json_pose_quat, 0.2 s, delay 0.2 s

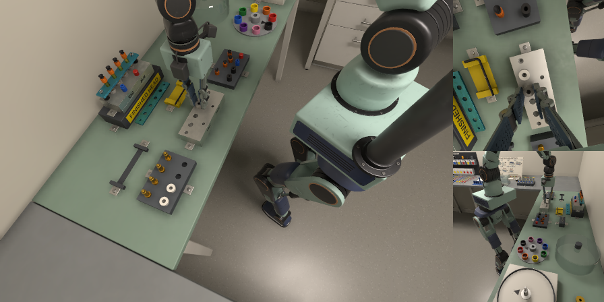R 343 264 929, 0 1 -100, -91 -42 -1, 21. Camera -26 465 1430, 35 -27 -90, -68 -73 -5
{"arm": {"position": [0.343, 0.264, 0.929], "rotation": [0.005, -0.841, 0.541, 0.001], "gripper": 0.021}}

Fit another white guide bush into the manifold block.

{"arm": {"position": [0.342, 0.263, 0.918], "rotation": [0.004, -0.841, 0.540, 0.000], "gripper": 0.000}}
